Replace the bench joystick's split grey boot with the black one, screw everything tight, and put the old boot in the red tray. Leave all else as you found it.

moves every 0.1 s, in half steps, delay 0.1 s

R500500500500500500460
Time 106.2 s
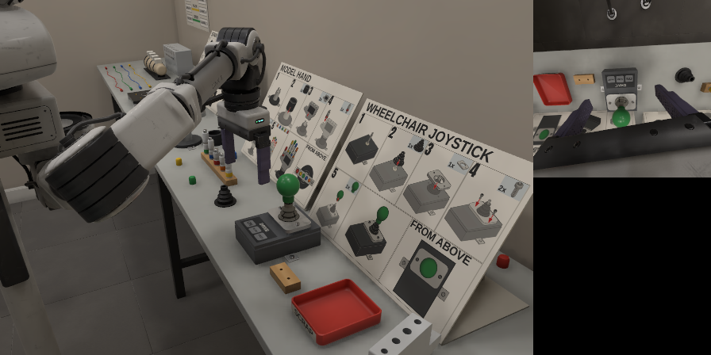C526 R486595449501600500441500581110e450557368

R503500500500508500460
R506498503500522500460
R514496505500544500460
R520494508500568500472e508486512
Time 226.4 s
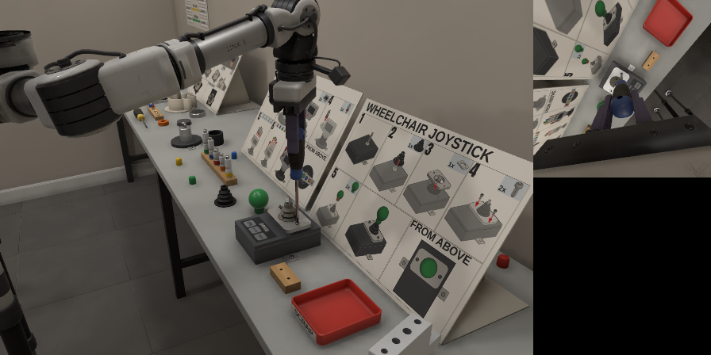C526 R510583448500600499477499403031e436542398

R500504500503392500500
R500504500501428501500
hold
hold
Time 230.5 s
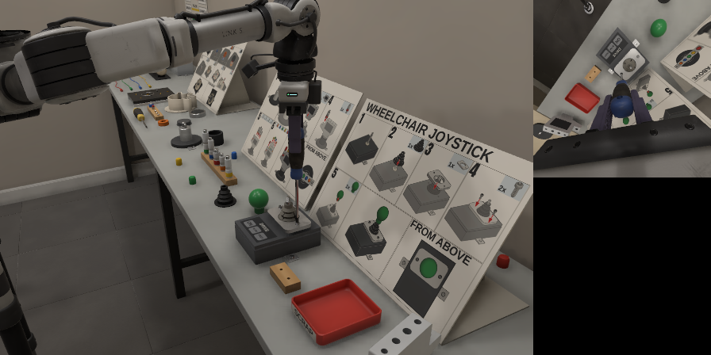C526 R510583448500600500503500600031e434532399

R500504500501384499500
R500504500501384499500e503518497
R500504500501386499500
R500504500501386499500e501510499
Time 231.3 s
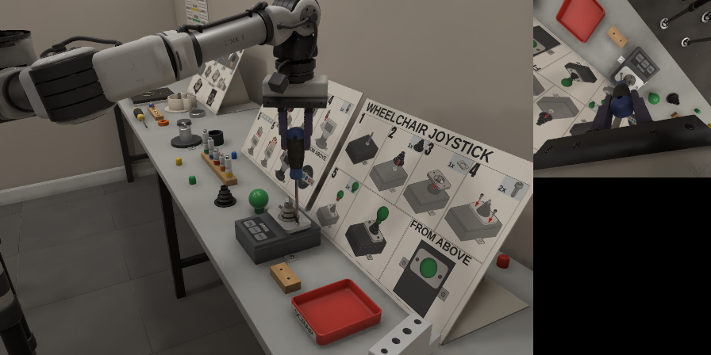C526 R510583448500600500400500503031e435538398

R501504501501384499500
R501504501501384499500e501512499
R501504501501384499500
R501504501501386499500e501512499
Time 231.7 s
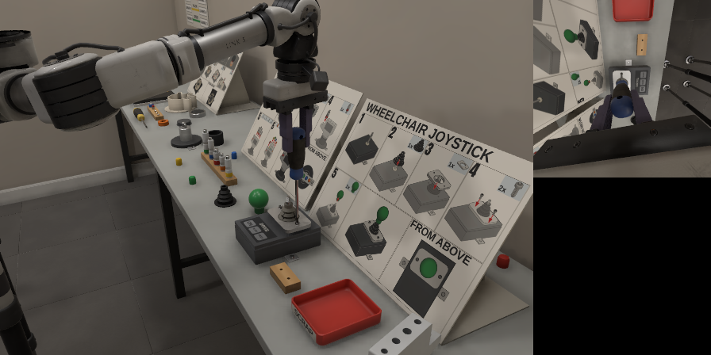C526 R510583447500600500427500431031e436540398

R501504501501386499500
R500504500503384500500e501512499
R501504501503384500500
R501504501501392501500e500508500
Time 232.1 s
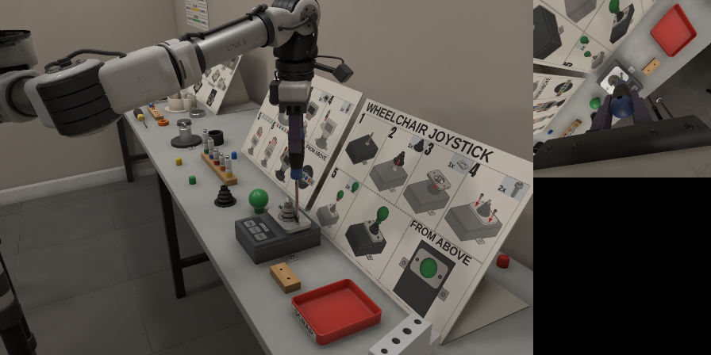C526 R510583447500600499497499400031e436542398

R501504501500428500500
hold
hold
R500504500501498501500
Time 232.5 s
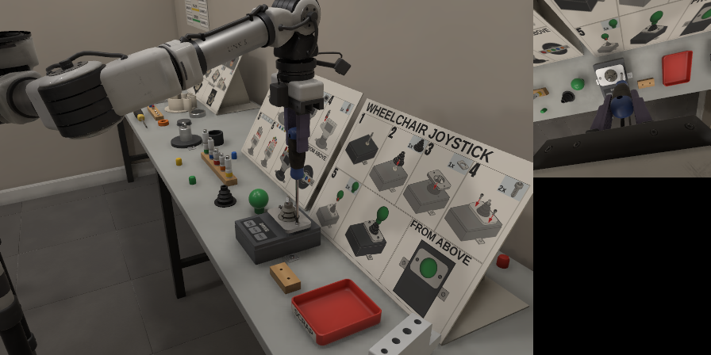C526 R510583448500600499546499411031e437543398

hold
hold
R500498500
R500492500501506501500
R500490500501542501500
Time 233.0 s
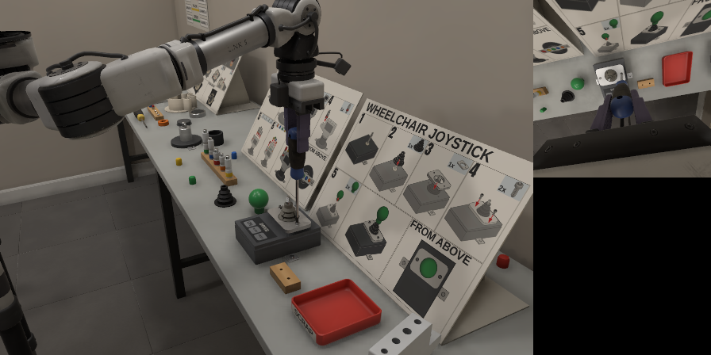C526 R510583448500600499546499411031e437543398

R497494500500584500500e500492500
R497500500500608500500
R499500499500612500500e493484496
R499500499500612500500
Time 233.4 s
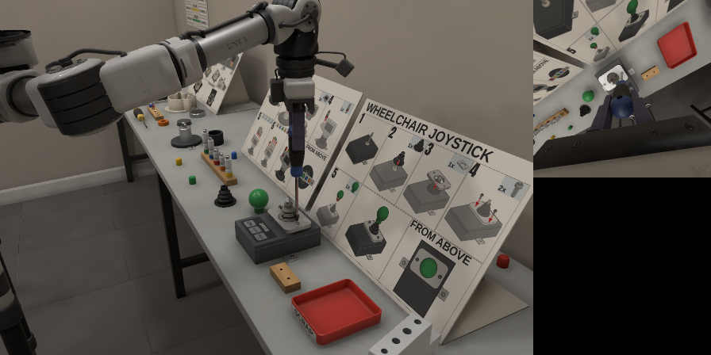C526 R510582448500600500501500400031e436542398

R500498500499614501500
R499500501499614501500e499490501
R499500501500614500500
R499498501500612500500e496486499
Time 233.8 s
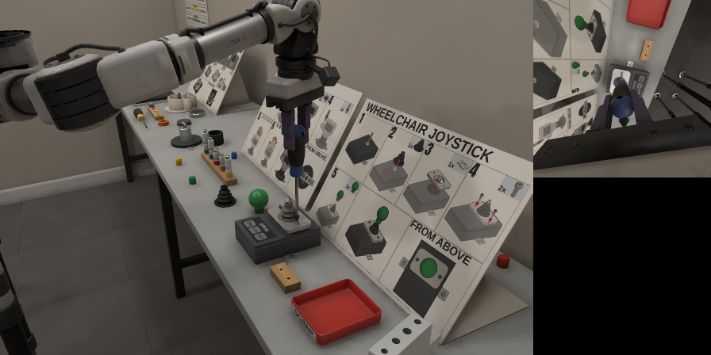C526 R510582448499600500430500429031e436540398

R499498501501612501500
R501500501501612501500e499486501
R501502501500614500500
R500498500499614501500e496480502
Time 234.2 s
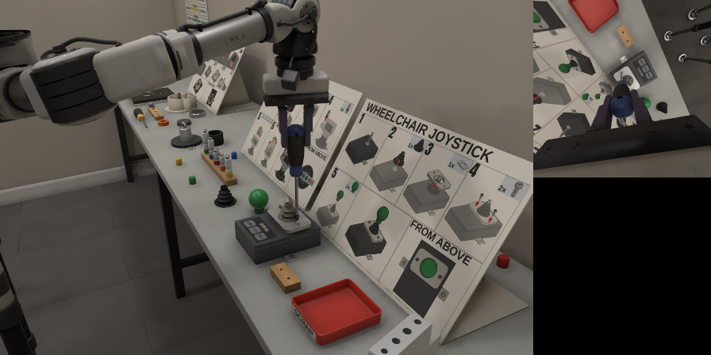C526 R510582448500600501400500499031e435538398

R499498501499614501500
R500498500500612500500e496480502
R501500501500612500500
R500500500501614501500e496484502
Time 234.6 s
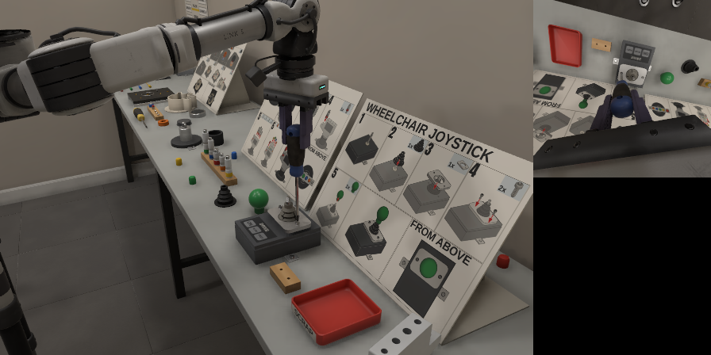C526 R510582448500600500428500570031e434534398

R501500501501614501500
R501500499500614500500e496478504
R501498501500612500500
R500498500500612500500e496478504
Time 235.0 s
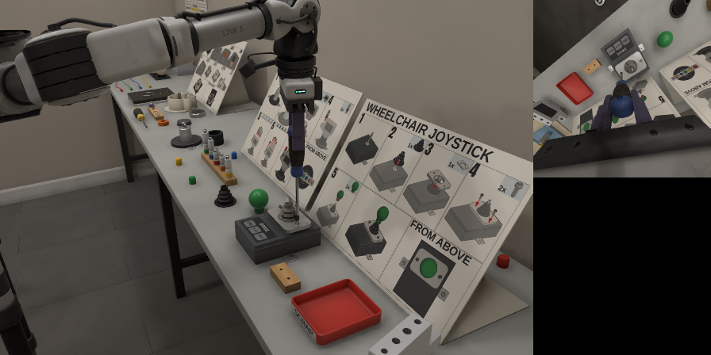C526 R510582448500600500499500600031e434531399

R500500500501612501500e497476506
R501500499500614500500
R501500499500606500500
R500506500500570500500
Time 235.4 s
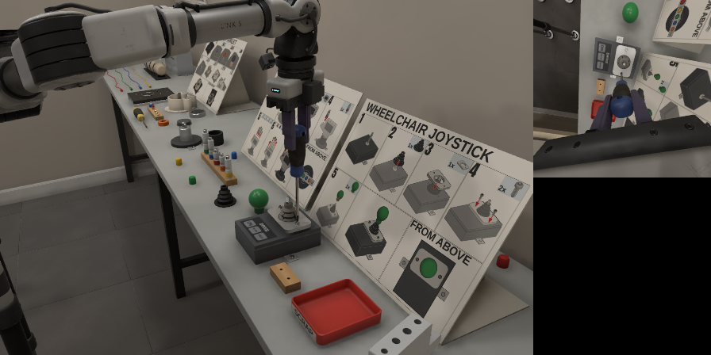C526 R510582448500600500570500572031e433527400

R500512500500522500500e500496503
R500510500500462500500e501506499
R500504500500416500500e501514496
R500504500500392500500
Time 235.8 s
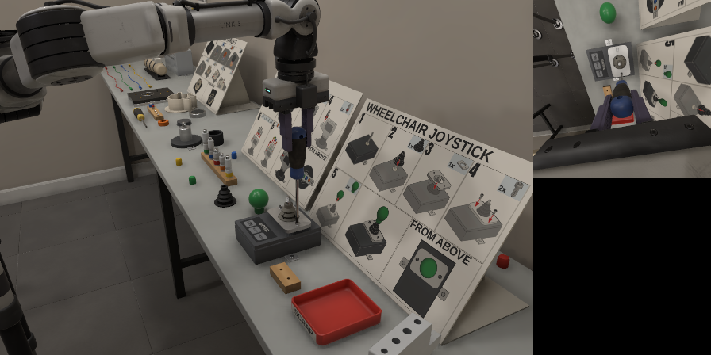C526 R510583448501600500583500556031e433526400

R500504500500386500500e504528493
R500504500500384500500e503522494
R500504500501384499500
R500504500501384499500e503522494
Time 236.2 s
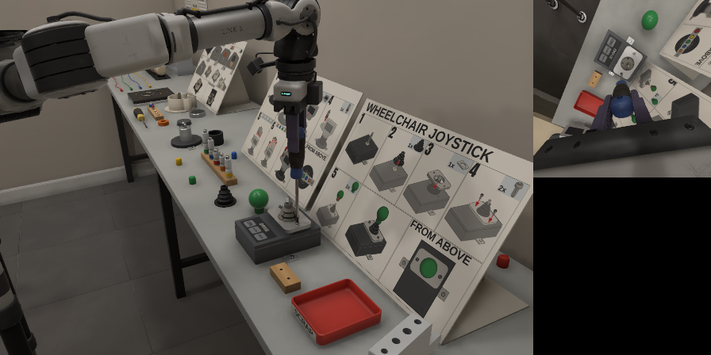C526 R510583448500600500522500597031e434530399

R500504500500384497500
R500504500500384497500e501516496
R500504500500386497500
R500504500501386499500e503516497
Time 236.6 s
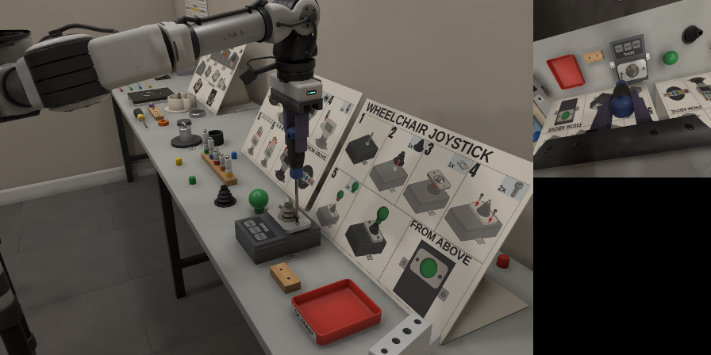C526 R510583448500600500447500585031e434534398

R500504500501384499500
R500504500501384499500e504516498
R500504500501384499500
R501504501501384499500e501512499
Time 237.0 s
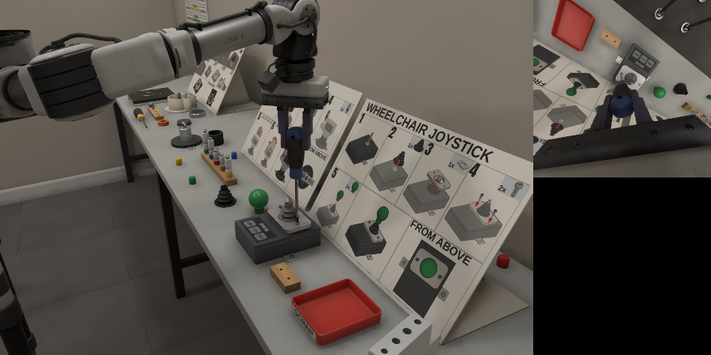C526 R509583448500600500403500522031e435537398

R501504501501384499500
R501504501501384499500e503512500
R501504501501384499500
R501504501501384499500e503510500
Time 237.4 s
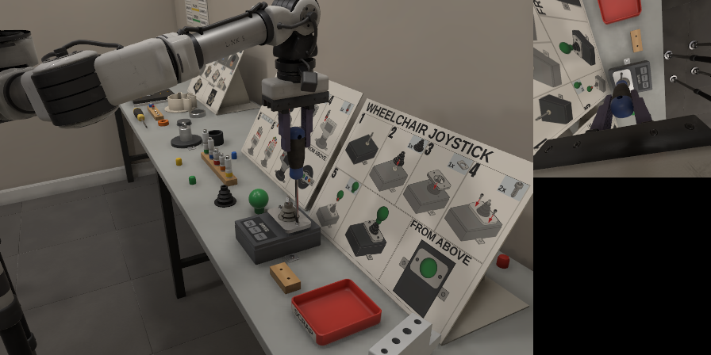C526 R510583448500600500415499447031e435539398

R501504501503386500500
R503504500503386500500e501512499
R501504501503384500500
R501504501501384499500e501512499
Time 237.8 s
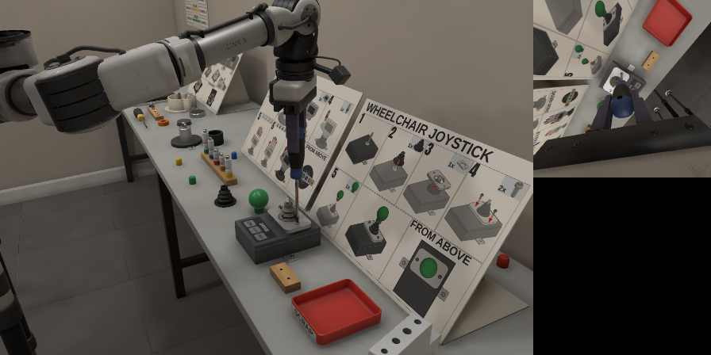C526 R510583447500600499477499403031e436541398

R500504500501392499500
R500504500501428501500
R500504500501468501500
hold
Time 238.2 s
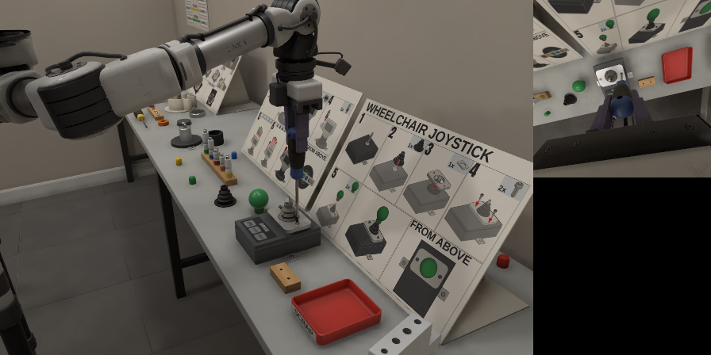C526 R510583447500600499544499410031e436543398

hold
R501498501
R501492501501506501500
R500490500500542500500e499486501
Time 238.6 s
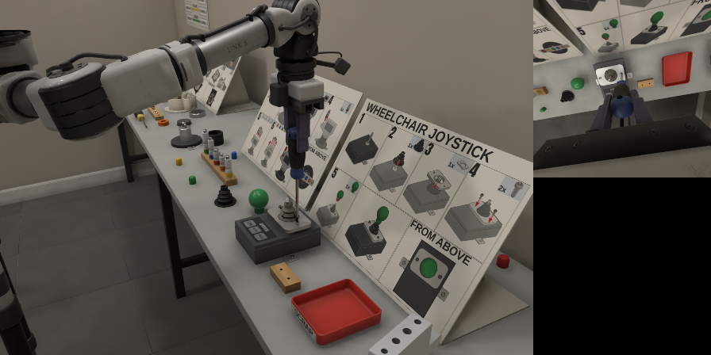C526 R510583447500600499547499412031e437544398

R497494500500584500500e494486497
R497498497500608500500
R497500500501612501500e499494499
R500500500500612500500e496488499
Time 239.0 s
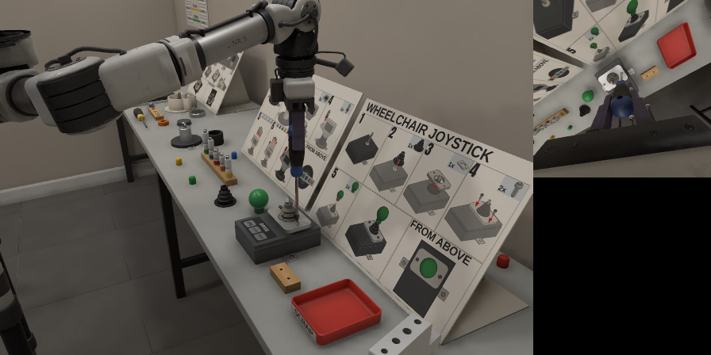C526 R510582448500600500501500400031e436542398

R499500501500614500500
R500500500500614500500e497488500
R499500501500614503500
R499498501500612503500e499486501
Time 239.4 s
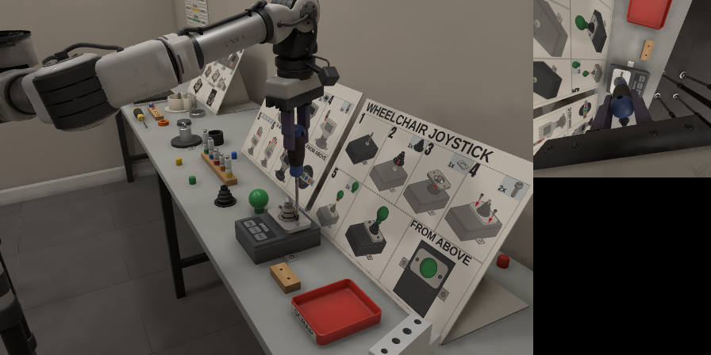C526 R510582448500600500430500429031e435540398

R499498501500612500500
R500498500500614500500e493480499
R500500500499614501500
R501500501499614501500
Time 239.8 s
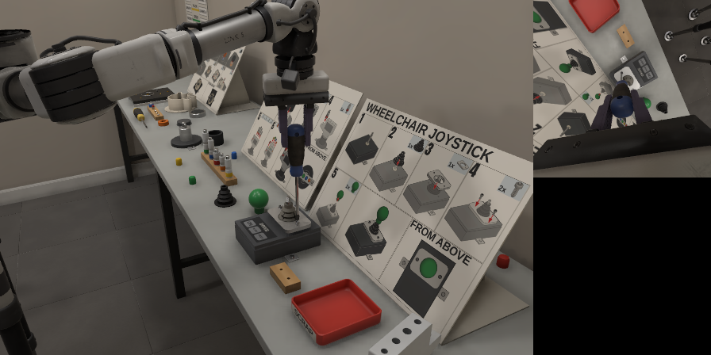C526 R510582448500600501400500499031e435537398

R501500501500612500500e499488501
R500500500500612500500e494480500
R500498500501612501500
R500500503501614501500e497482503
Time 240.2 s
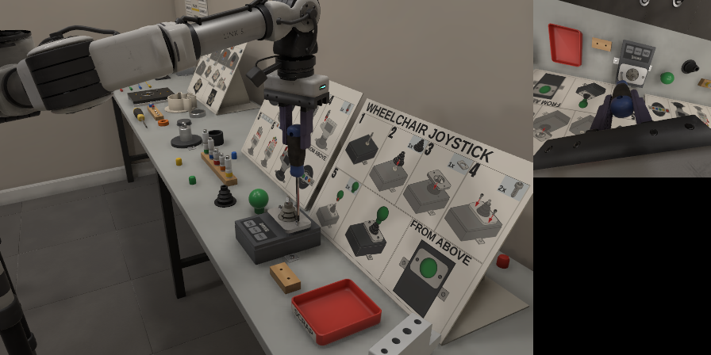C526 R510582448500600500428500570031e434534398

R501500501500614500500
R500498500499614501500e497478506
R500498500500612500500
R501500499500612500500e495476506
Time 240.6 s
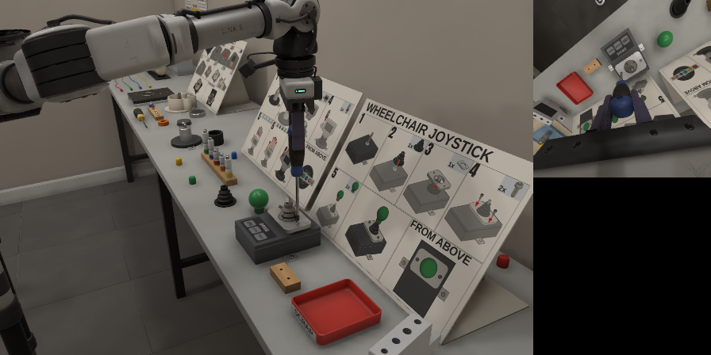C526 R510582448500600500499500600031e434530399

R501500499500614500500
R501498499500614500500e496474507
R500500500501606501500
R500506500500570500500
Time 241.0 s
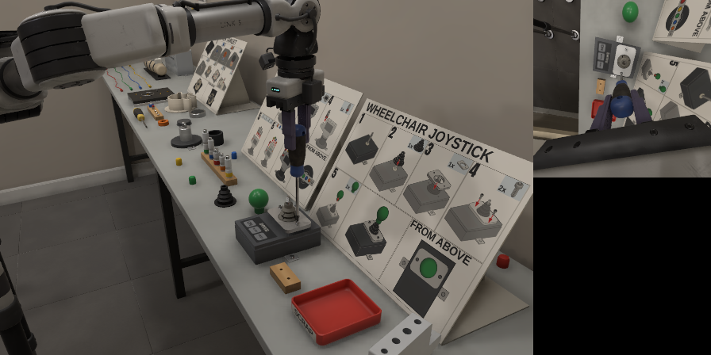C526 R510582448500600500570500572031e433526400

R500512500500522500500
R500510500500460500500e501508499
R500504500500416500500e503514497
R500504500500392500500
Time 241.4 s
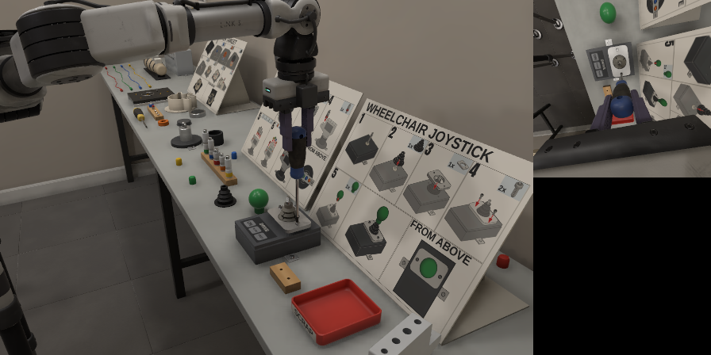C526 R510583448500600500583500556031e433525400

R500504500500386500500e504524493
R500504500501384499500
R499504501501382499500e503520494
R500504500501384499500
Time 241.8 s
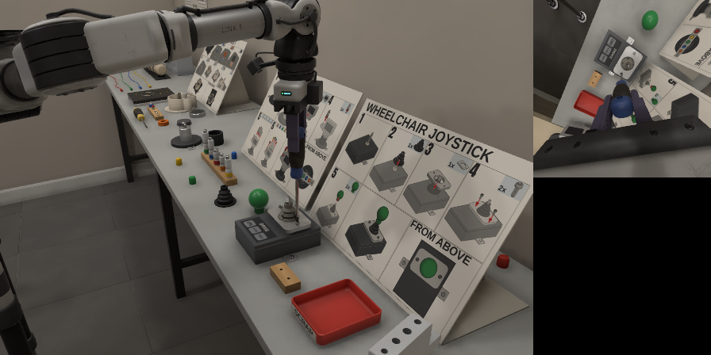C526 R510583448500600500522500598031e433530399

R500504500501384499500e504520496
R500504500501384499500
R500504500500384497500e501516496
R500504500500384497500
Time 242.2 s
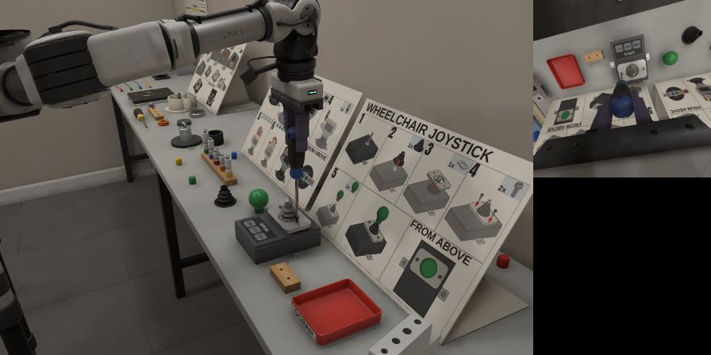C526 R510583448500600500446499584031e434533398

R500504500501384499500e503518497
R500504500501384499500
R500504500501384499500e500512497
R500504500501382499500
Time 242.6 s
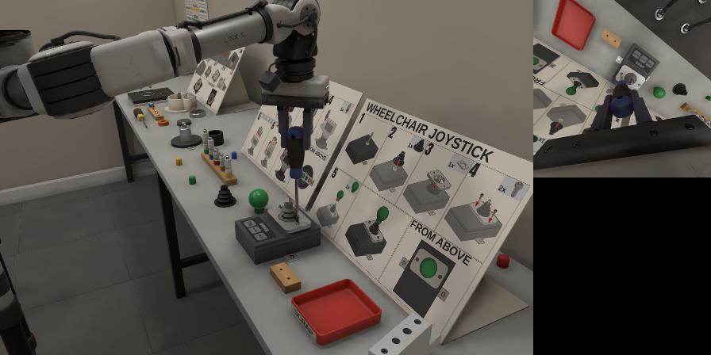C526 R510583448500600500402500521031e435537398

R501504501500382500500e503514500
R503504500500384500500
R501504499501384499500e501510499
R501504499501384499500
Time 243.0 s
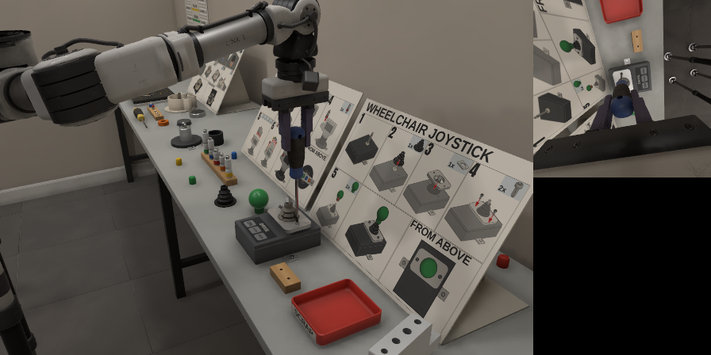C526 R510583448499600499417499445031e436539398

R500504500501392499500
R501504501500428500500e503510500
hold
hold
